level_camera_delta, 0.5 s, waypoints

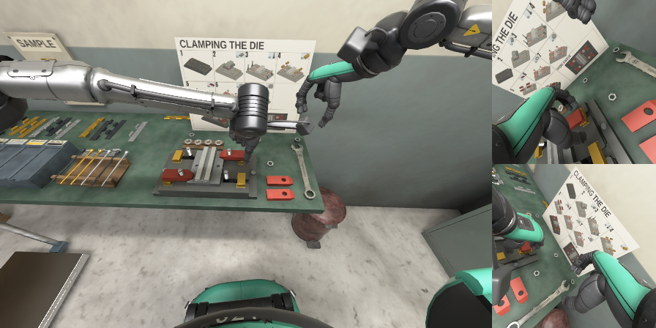R 165 225 351, 1 100 0, -48 0 88, 52, tips 15 13 124, 23 80 125, 7 80 125, -10 40 66, -21 39 59. L 5 336 333, -13 99 1, -3 1 -100, 52, tips 15 -13 125, 24 -80 126, 6 -80 125, -10 -41 62, -22 -40 55. Base. Camera 428, 1 76 65, 100 -1 0

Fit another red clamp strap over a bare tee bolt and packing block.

R500500500500500500501t500500500i500500500m500500500l500500500 L594532455499497486501t500500500i500499500m500499500r500500505l500500503 B500500500
